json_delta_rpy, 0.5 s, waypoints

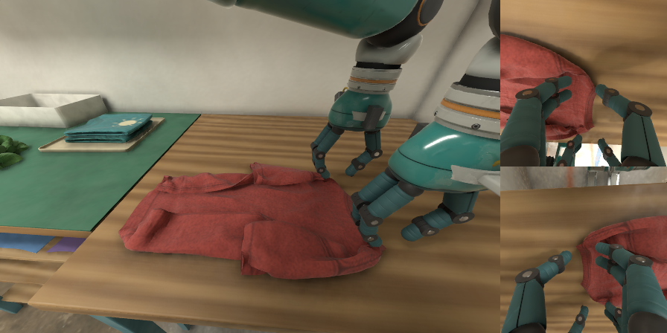R 345 -167 56, 0 0 -100, -4 100 0, 35, tips 0 -26 145, 12 25 146, -12 25 146. L 481 -140 57, 0 0 -100, 4 -100 0, 35, tips 0 26 145, 12 -25 147, -12 -25 147. Base. Head 6 36. Camera 195 9 255, 81 8 -58, 10 -100 0

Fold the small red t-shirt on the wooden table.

{"right": {"position": {"x": 0.1, "y": 5.4, "z": 24.2}, "rotation": {"roll": -0.1, "pitch": -0.3, "yaw": 0.0}, "grip": 0.28, "thumb": {"thumb_x": 0.0, "thumb_y": -0.2, "thumb_z": -0.1}, "index": {"index_x": 0.0, "index_y": -0.2, "index_z": 0.0}, "middle": {"middle_x": 0.0, "middle_y": 0.5, "middle_z": -0.1}}, "left": {"position": {"x": -0.5, "y": 4.9, "z": 24.8}, "rotation": {"roll": 0.3, "pitch": 0.4, "yaw": 0.0}, "index": {"index_x": 0.0, "index_y": 0.0, "index_z": -0.1}, "middle": {"middle_x": 0.0, "middle_y": -0.4, "middle_z": 0.2}}, "base": {"forward": 0.0, "left": 0.1, "turn_left": 0.0}}
